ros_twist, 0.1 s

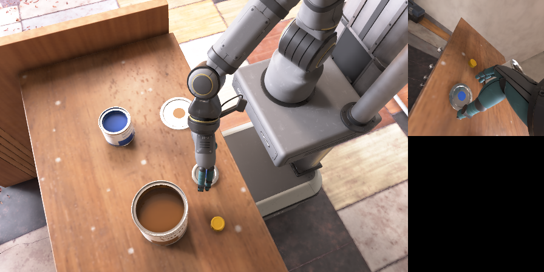R 363 151 45, -1 0 -100, 43 90 -1, 79, tips 13 -6 104, 18 85 105, 3 85 105. Camera 498 385 735, -21 -40 -89, -92 38 5

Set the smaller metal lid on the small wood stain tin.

twist: {linear: {x: 0.000, y: 0.000, z: 0.000}, angular: {x: 0.00, y: 0.00, z: 0.00}}
gripper: {position: 0.079}
thumb: {thumb_x: 0.000, thumb_y: 0.000, thumb_z: 0.000}
index: {index_x: 0.000, index_y: 0.000, index_z: 0.000}
middle: {middle_x: 0.000, middle_y: 0.000, middle_z: 0.000}
